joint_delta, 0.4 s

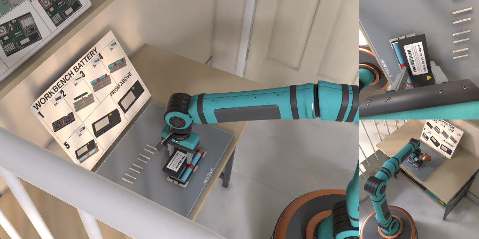R joints -13 4 104 0 71 107, 670 143 873, 0 0 -100, 100 -5 0, 55. Camera 351 826 1940, 28 -59 -76, -91 -42 0

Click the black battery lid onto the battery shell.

R493479531500492506490
